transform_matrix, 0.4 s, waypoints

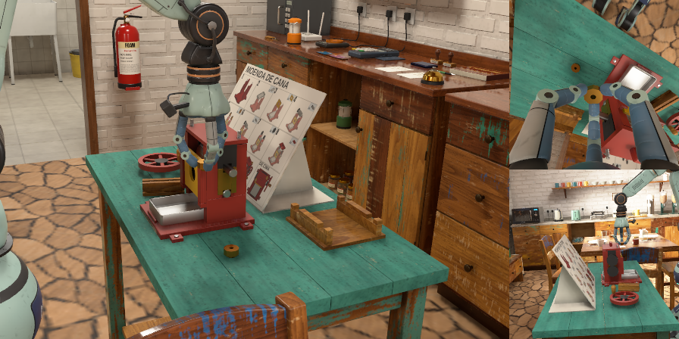R 362 -5 183, 0 -1 -100, 3 100 -1, 23, tips 0 -20 146, 17 9 147, -17 10 147. Base. Camera 27 -997 540, 38 86 -34, 92 -40 2
matrix: -1.000 0.031 -0.001 0.362 0.031 0.999 -0.011 -0.005 0.001 -0.011 -1.000 0.183; gripper: 0.023; thumb: 0.000 -0.020 0.146; index: 0.017 0.009 0.147; middle: -0.017 0.010 0.147
base: 0.000 0.000 0.000

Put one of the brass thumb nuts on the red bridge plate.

matrix: -0.857 -0.515 0.005 0.401 -0.515 0.857 -0.004 0.028 -0.002 -0.006 -1.000 0.216; gripper: 0.008; thumb: 0.000 -0.010 0.142; index: 0.002 0.002 0.139; middle: -0.003 0.002 0.140
